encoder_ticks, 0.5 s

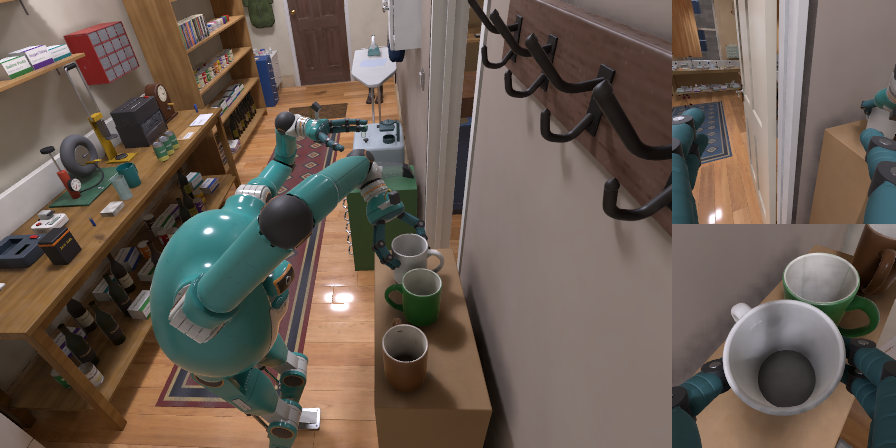R joints 150 36 -104 90 -83 107 34, 502 -97 1207, 44 -62 -65, -81 -58 0, 70, tips 0 -44 145, 12 43 146, -12 44 146. L joints 12 79 68 140 91 -63 121, 364 296 1318, 91 -41 -7, -42 -91 -3, 126, tips 0 75 145, 12 -74 147, -12 -74 147. Torso joints 451. Camera 457 -742 1784, -13 79 -60, 99 8 -11
3760,2458,866,3071,1106,3262,2435,70,0,-44,145,12,43,146,-12,44,146,2188,2947,2820,3639,3078,1328,3425,126,0,75,145,12,-74,147,-12,-74,147,451

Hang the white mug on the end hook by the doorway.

3852,2585,923,3117,1091,3216,2385,55,0,-10,137,12,17,142,-12,15,141,2188,2946,2819,3639,3078,1328,3424,126,0,75,145,12,-74,147,-12,-74,147,451
